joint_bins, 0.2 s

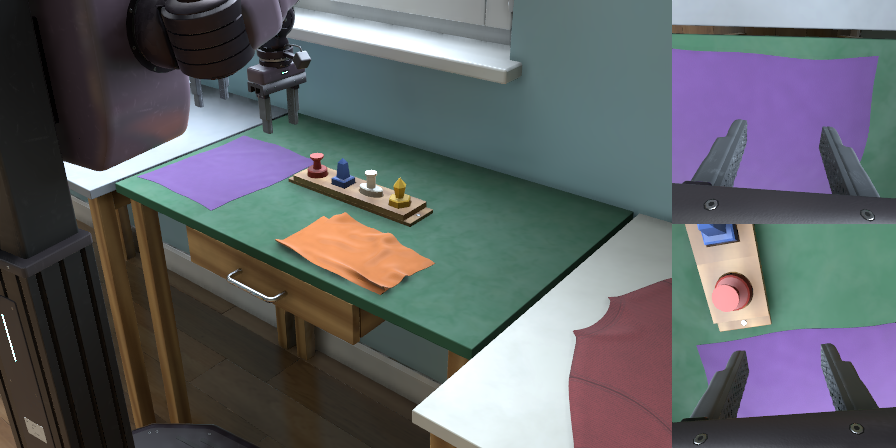R joints 104 4 -114 82 -69 17 89, 495 18 880, 0 -1 -100, -98 20 0, 56. L joints 110 37 -126 87 -67 17 37, 543 246 881, 0 0 -100, 98 -21 0, 56. Torso joints 687. Base. Camera -635 -902 1430, 72 51 -47, 56 -83 -4

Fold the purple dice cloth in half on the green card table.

128 129 128 128 128 128 127 130 128 127 128 127 128 128 128 131 128 123 147 132
